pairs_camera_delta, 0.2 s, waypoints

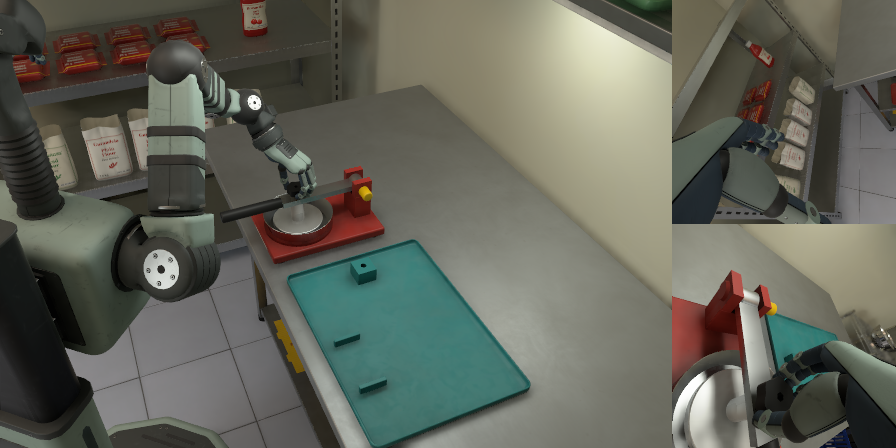R -80 -75 1333, 1 77 64, 90 27 -34, 31, tips 13 15 105, 18 58 105, 3 59 105, -10 52 102. L -649 -322 1333, 1 77 63, -33 60 -73, 81, tips 13 10 103, 18 -89 104, 3 -89 105, -11 -90 102. Base. Camera 915, -1 -77 -64

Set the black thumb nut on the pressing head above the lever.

R: position x=-1 y=+3 z=+1 rotation rx=+0.1 ry=+20.9 rz=+17.6 grip=-15 thumb thumb_x=+3 thumb_y=+22 thumb_z=-5 index index_x=-1 index_y=-13 index_z=-4 middle middle_x=+0 middle_y=-9 middle_z=-2 ring ring_x=+0 ring_y=+0 ring_z=+0 | L: position x=+0 y=+0 z=+0 rotation rx=+0.0 ry=+0.0 rz=+0.0 | base forward=+0 left=+0 turn_left=+0.0
